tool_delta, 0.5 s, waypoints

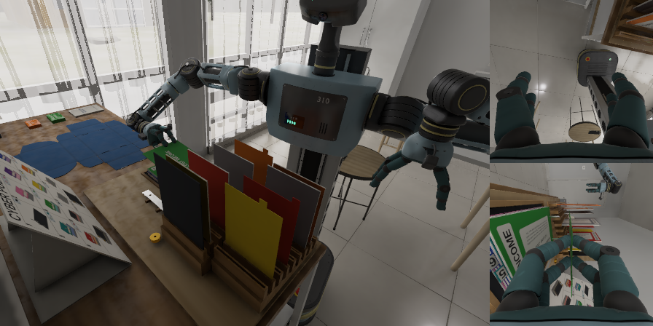R -250 456 803, 74 4 -67, 3 -100 -3, 0, tips 19 -5 130, 19 6 130, -19 6 130, -19 -5 130. L 382 342 446, 0 100 0, -85 0 53, 112, tips 19 66 131, 19 -66 131, -19 -66 131, -19 66 131. Base. Camera 576, 3 55 84, 100 -5 0

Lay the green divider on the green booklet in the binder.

R514488483504500500500t500520488i500468476m500467476r500531477 L500500500500500500500 B500500500
